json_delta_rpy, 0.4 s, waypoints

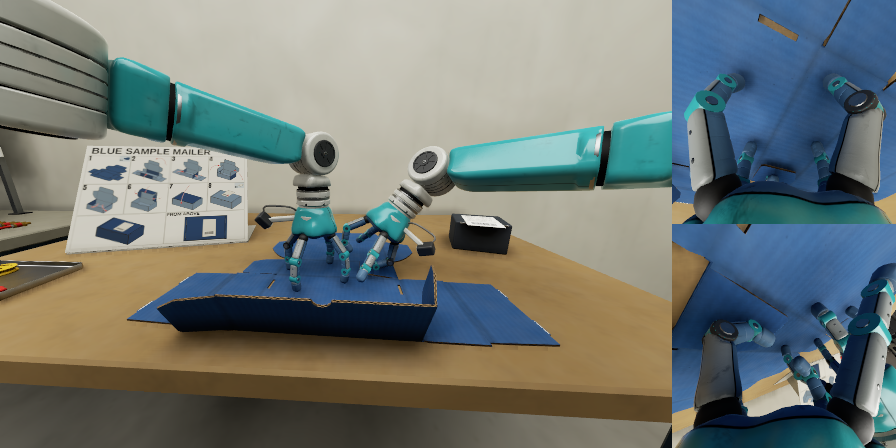R 587 -41 30, 4 61 -79, 7 79 61, 31, tips 0 -22 110, 95 0 109, 0 23 111, -96 0 109. L 566 41 15, 0 0 -100, 44 90 0, 106, tips 0 59 123, 60 0 123, 0 -60 123, -60 0 123. Base. Head 0 14. Camera 169 0 207, 97 0 -25, 0 -100 0

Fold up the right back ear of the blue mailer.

{"right": {"position": {"x": -0.4, "y": -12.1, "z": 16.3}, "rotation": {"roll": 0.2, "pitch": 0.0, "yaw": -0.1}, "grip": 0.27, "thumb": {"thumb_x": 0.0, "thumb_y": -2.6, "thumb_z": 1.7}, "index": {"index_x": 1.4, "index_y": 0.0, "index_z": -1.4}, "middle": {"middle_x": 0.0, "middle_y": 0.9, "middle_z": -0.3}, "ring": {"ring_x": -0.2, "ring_y": 0.0, "ring_z": -0.1}}, "left": {"position": {"x": -0.6, "y": -0.3, "z": -7.8}, "rotation": {"roll": 0.3, "pitch": -0.1, "yaw": 0.0}, "grip": 0.81, "thumb": {"thumb_x": 0.0, "thumb_y": 0.6, "thumb_z": 0.0}, "index": {"index_x": -3.9, "index_y": 0.0, "index_z": 1.0}, "middle": {"middle_x": 0.0, "middle_y": 3.9, "middle_z": 1.0}, "ring": {"ring_x": 1.0, "ring_y": 0.0, "ring_z": 1.0}}}
